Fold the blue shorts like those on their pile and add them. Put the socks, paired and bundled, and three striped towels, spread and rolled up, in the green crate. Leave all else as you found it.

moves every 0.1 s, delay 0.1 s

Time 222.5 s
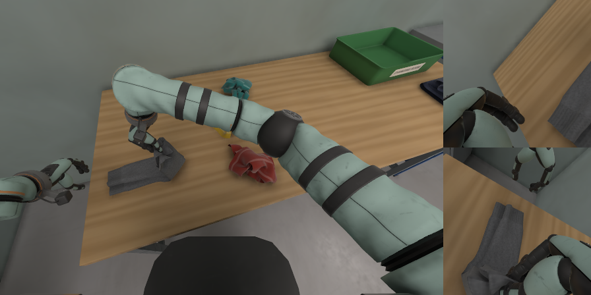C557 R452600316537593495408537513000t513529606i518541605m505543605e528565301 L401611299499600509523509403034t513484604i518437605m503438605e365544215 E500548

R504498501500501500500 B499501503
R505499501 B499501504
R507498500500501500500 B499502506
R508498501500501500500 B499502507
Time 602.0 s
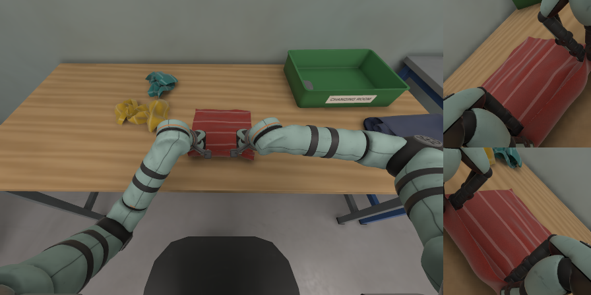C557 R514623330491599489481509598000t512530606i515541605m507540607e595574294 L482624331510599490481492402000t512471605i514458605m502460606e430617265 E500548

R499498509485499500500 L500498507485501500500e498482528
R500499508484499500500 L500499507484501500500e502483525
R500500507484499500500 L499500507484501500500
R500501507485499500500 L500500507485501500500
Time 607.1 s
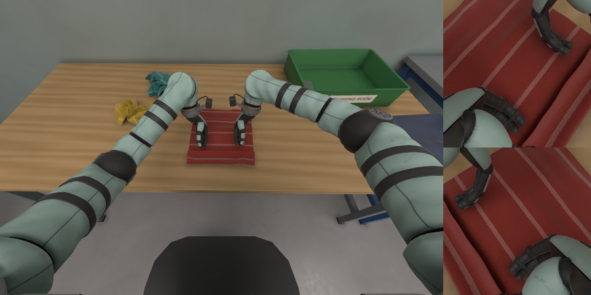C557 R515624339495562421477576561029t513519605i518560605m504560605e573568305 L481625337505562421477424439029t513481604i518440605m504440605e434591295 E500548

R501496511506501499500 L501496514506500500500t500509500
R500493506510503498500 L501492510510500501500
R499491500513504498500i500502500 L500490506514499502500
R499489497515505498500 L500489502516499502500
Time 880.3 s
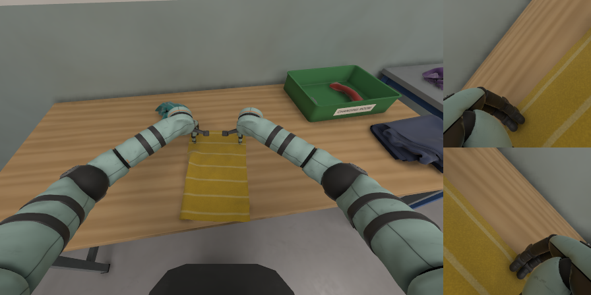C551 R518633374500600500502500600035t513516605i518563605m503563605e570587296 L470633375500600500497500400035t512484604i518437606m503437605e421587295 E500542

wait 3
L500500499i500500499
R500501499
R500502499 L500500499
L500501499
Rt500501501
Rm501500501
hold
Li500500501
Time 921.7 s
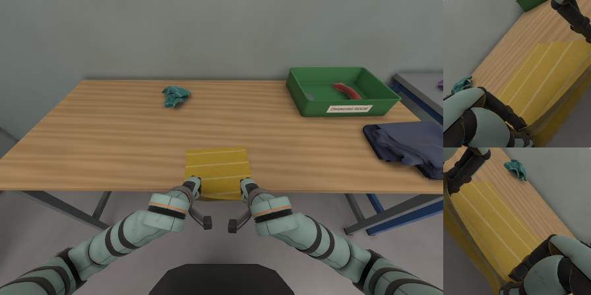C551 R516625306499600506486494599000t513530606i515544606m506541607e581618257 L479625307502600506487506401000t513467606i518456606m502460606e414617258 E500542

R500497513484501499500 L501497511484500501500
R500498512484501500500e480497516 L500498511484500501500e522498516
R499499512484500500500e492489525 L500498510484500500500e511491523
R499499512484500500500e502484530 L501499510484499500500e499484528
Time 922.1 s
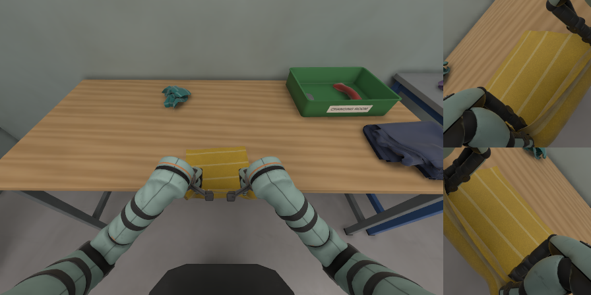C551 R516624311500598480487520597000t513530606i515544606m506541607e569619262 L479624312500598481486481403000t513467606i518456606m502460606e425618263 E500542

R500499512484500500500e509479532 L501500510484500500500e492478531
R500500511484500500500e512476531 L500501509484500500500e488476530
R500502510484501500500e510476528 L499502508483499500500e489476527
R501504510484501500500e507478524 L499503508483499500500e493478524
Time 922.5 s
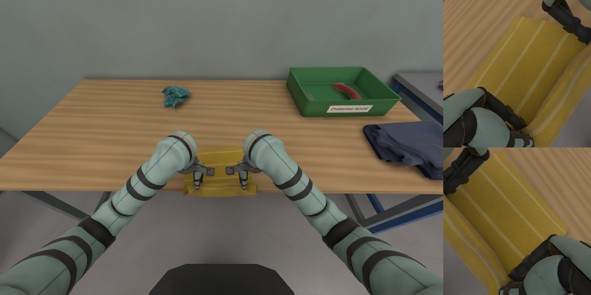C551 R516625316501590456486543589000t513529606i515544606m506541607e572610276 L480625315500590457487458410000t513467606i518456606m502460606e422609276 E500542

R500504510484500501500e504479521 L500504508484500499500e496480521
R500504509484500501500e501480519 L500505508484500499500e499481518
R501505508484500501500e499481517 L499505508484500499500e504485515
R500505507485500501500e497483516 L500505506485500499500e506487513
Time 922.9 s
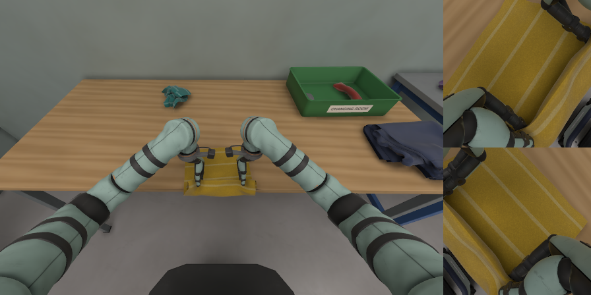C551 R516627319500576435487564576000t513529606i515544606m506541607e574600286 L479627318500576435487436424000t513467606i518456606m502460606e420600285 E500542

R500504505488500500500e495487512 L500504504488500499500e505489511
R500503503492500500500e495491508 L500502502492500499500e504492507
L500500500
R500499499499501500500 L500499499
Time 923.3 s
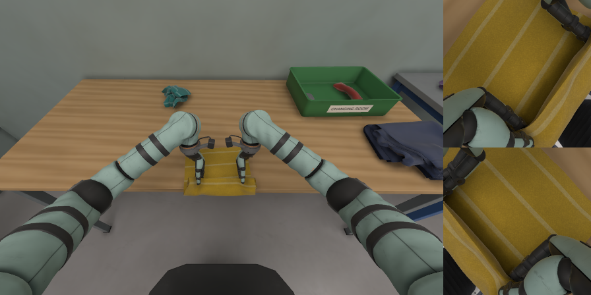C551 R516629322500562422486578562000t513529606i515543606m506541607e573594291 L479629320501562422486423438000t513467606i518456606m502460606e421594290 E500542

L500499499500500500500
hold
R501498499501500501500
L500498499
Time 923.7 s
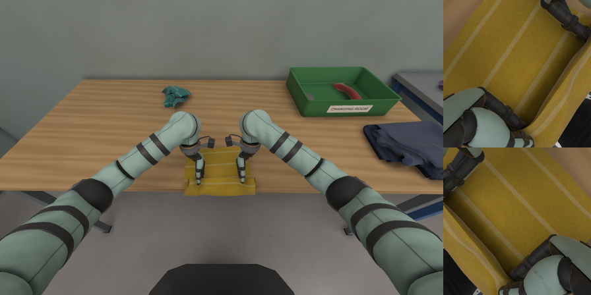C551 R516629322500561421487578561000t513529606i515543606m506541607e573594291 L479629321501562421486422439000t513467606i518456606m502460606e422595290 E500542

hold
R500499499
hold
R500498498504499499500t501520493i502490496m498493496 L500498499505500500500t501483493i499510496m502504497
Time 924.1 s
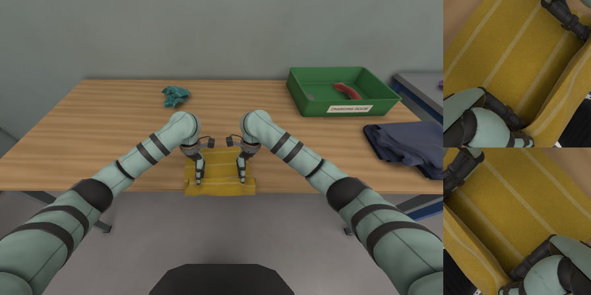C551 R516629322499562422486578562000t513529606i515543606m506541607e573594291 L479629320501562421486422439000t513467606i518456606m502460606e422594290 E500542

R499496497512499499500t500506497i502501499m497504498 L501498498512500501500t500498498i500497500m501493500
R499496497517500500500t499490498i502518501m498519499 L501498497517500501500t499514499i500481501m501480500
R500497499517500500500t500484498i501521500m499522499 L500498499518500501500t499520499i499480500m500477500
R500498500516500499500t500481499i501522499m499519499e500514488 L500498501517500501500t499521500i500482499m501481499
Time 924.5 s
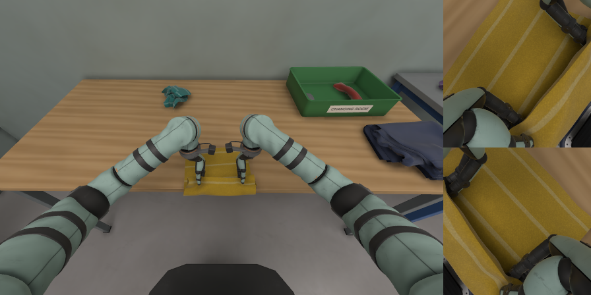C551 R516629322500576435486565575011t513527605i517550607m504551606e576597288 L480629321500576435487435425011t513471605i518447607m503449606e420597287 E500542

R499500501516500499500t500489500i501512498m500511499 L501498501515500500500t500512499m501489499
R499500501515499500500i500504499m500504500 L501498501515501500500t500505500i500497499e501513488
R499498501514499500500 L500497501514501501500t500501500m500498500
R499498501514500499500 L500498501513500501500
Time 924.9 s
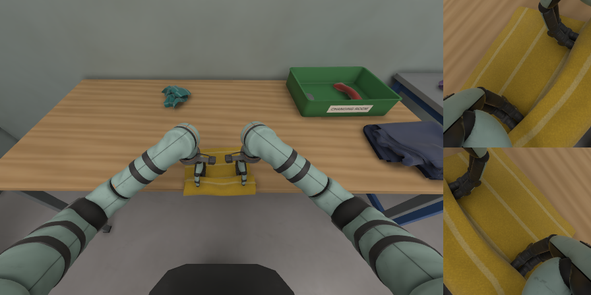C551 R516630323501589454486546588041t513513605i518566605m504566605e577602283 L480629322500589455487455412040t513487604i518434605m504434605e418602282 E500542

R500499501513500499500 L501499501513500500500
R500499501511500500500 L501499501512501500500
R499499501510499500500 L501499501510500501500
R499500501510499500500 L501500501510500501500
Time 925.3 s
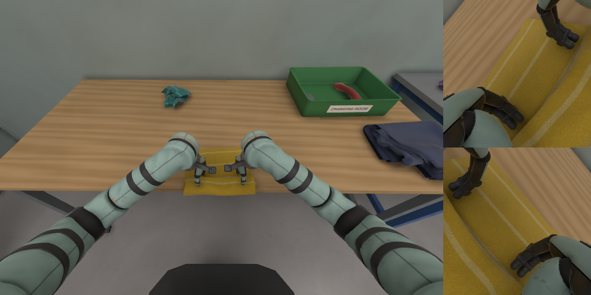C551 R515630325502596471486529595041t513513605i518566605m504566606e578606279 L480630324499596472486472405040t513487605i518435605m503434605e417606278 E500542

R500500502509500500500 L500500501509500500500
R500500502508500500500 L500500502508500500500
R499502501507500500500 L500502502507500500500
R500502500506500500500 L500503501506500500500
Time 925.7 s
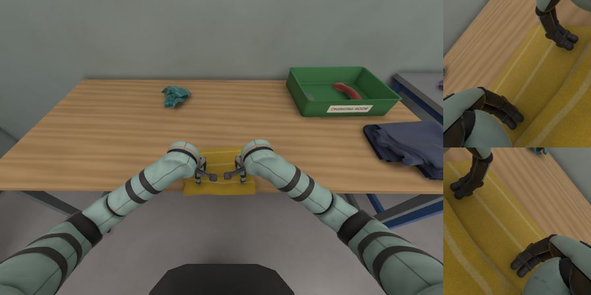C551 R515630327502599484486516598041t513513605i518566605m504566606e579607276 L480630326498599485487485402040t513487605i518435605m503434605e416608275 E500542

R500500499
hold
hold
L500494500t500504500i500496500m500496500
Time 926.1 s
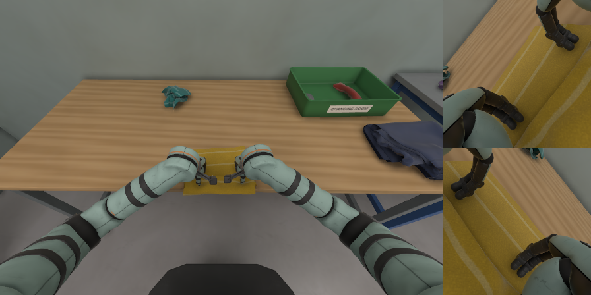C551 R515631327502599488486512598041t513513605i518566605m504566606e580608275 L480631326498599488487488402040t513487605i518435605m503434605e415608274 E500542

L500489501501500500500
L499485501503501500500
L499482500505501500500
L499484497508500499500
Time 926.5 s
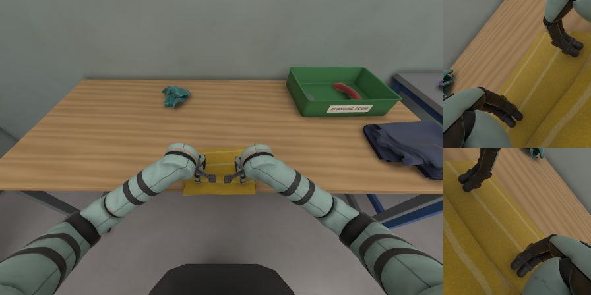C551 R515631327502599488486512598041t513513605i518566605m504566606e580608275 L480627327498600492486491401047t512491605i518431605m503430605e415607275 E500542

L499489492512500498500
L499493486514500498500
L500496481515500498500
L500497478514500498500
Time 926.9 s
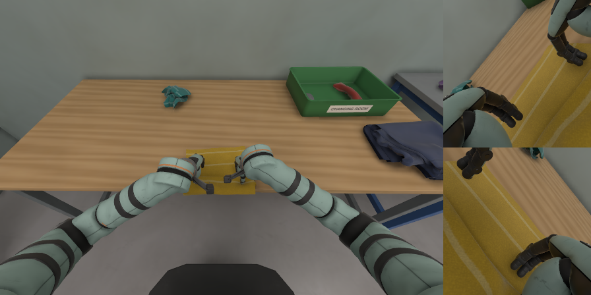C551 R515631327502599488486512598041t513513605i518566605m504566606e580608275 L480622323501599510486510401048t512491605i518431605m503430605e412609272 E500542

L500498478513500498500
L500499481514500498500
L499501483516500498500
L499507486515500498500
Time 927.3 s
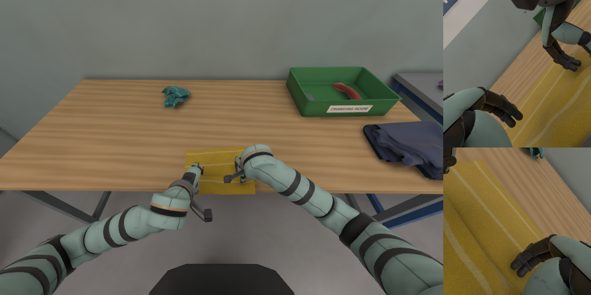C551 R515631327502599488486512598041t513513605i518566605m504566606e580608275 L480622316504595532487532406048t512491605i518431605m503430605e407611263 E500542

L500513490513500498500
L500517494511500498500
L500517496509500499500e491497495
L500514497507500499500
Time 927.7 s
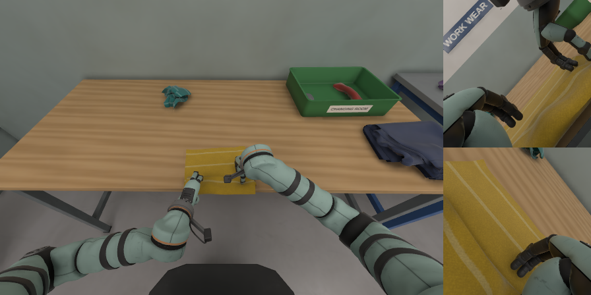C551 R515631327502599488486512598041t513513605i518566605m504566606e580608275 L480628312507587549488549414048t512491605i518431605m503430605e401611257 E500542

L500509498504501499500
L500504498502501500500
L500500499
hold
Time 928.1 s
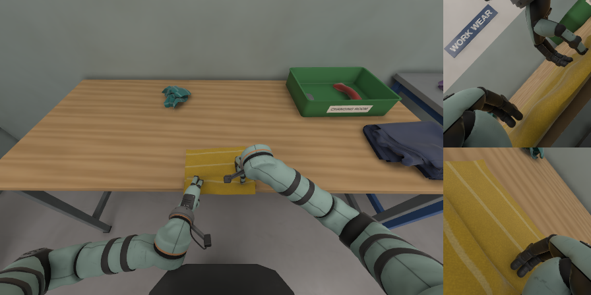C551 R515631327502599488486512598041t513513605i518566605m504566606e580608275 L480632312508584554488554417048t512491605i518431605m503430605e399611256 E500542

hold
hold
hold
L500498500
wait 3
L500498502
L500499505500499500500
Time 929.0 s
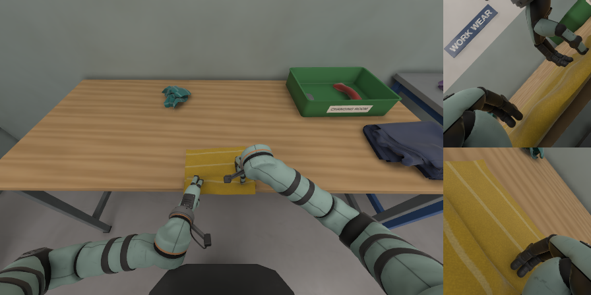C551 R515631327502599488486512598041t513513605i518566605m504566606e580608275 L480632312508584554488554417048t512491605i518431605m503430605e399611256 E500542

L500499507
L500499507
L501499506
L501498506
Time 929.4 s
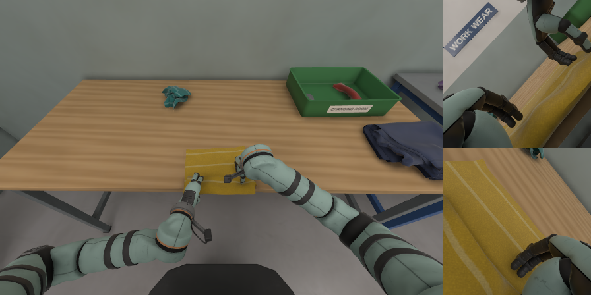C551 R515631327502599488486512598041t513513605i518566605m504566606e580608275 L479632315507584554488554417048t512491605i518431605m503430605e400610257 E500542

L500498506
L500498506
L500496505e500497507
L500493503e500497506
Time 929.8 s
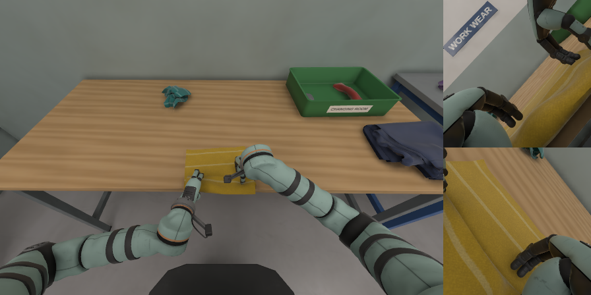C551 R515631327502599488486512598041t513513605i518566605m504566606e580608275 L480632318507584554488554417048t512491605i518431605m503430605e400610259 E500542

L500492501e500498504
L500491501
L500492502
L500493504
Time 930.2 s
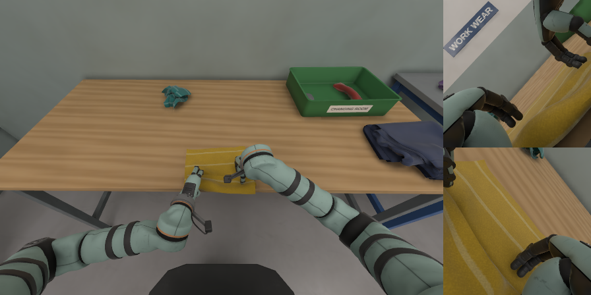C551 R515631327502599488486512598041t513513605i518566605m504566606e580608275 L479629320507584554488554417048t512491605i518431605m503430605e400609261 E500542

hold
hold
hold
hold
L500499498t500494500i500505500m500505500
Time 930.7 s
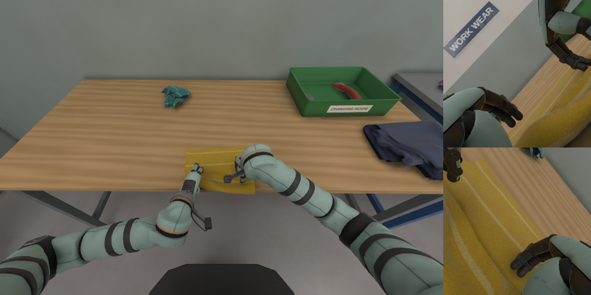C551 R515631327502599488486512598041t513513605i518566605m504566606e580608275 L479628321507584554488554417048t512491605i518431605m503430605e400609262 E500542

L500500497501500499500
L500500497i500505500
L500500497t500495500i500505500m500505500
L500500497t500496500i500505500m500505500
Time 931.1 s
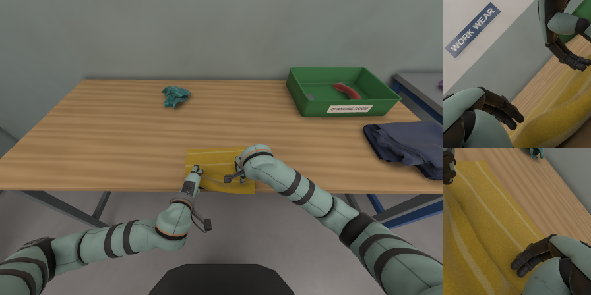C551 R515631327502599488486512598041t513513605i518566605m504566606e580608275 L479628320508584554489555417038t513486605i518436605m503435605e400609261 E500542

L500501497t500496500i500505500
L500501497t500496500i500505500m500504500
L500500497t500496500i500505500m500505500
L500500496t500496500i500505500
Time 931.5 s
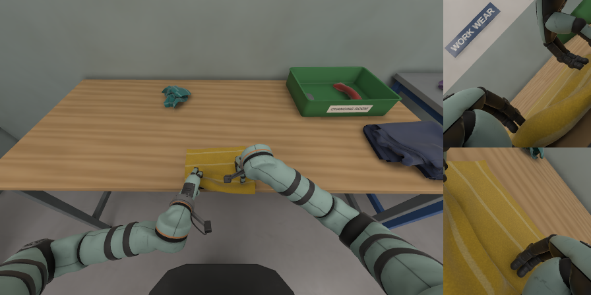C551 R515631327502599488486512598041t513513605i518566605m504566606e580608275 L479629319508584554489555417028t513481605i518442605m503440605e400609260 E500542

L500500496t500495500i500505500m500504500
L500500497t500495500i500505500m500505500
L500500497t500495500i500505500
L500501497t500495500i500506500m500505500
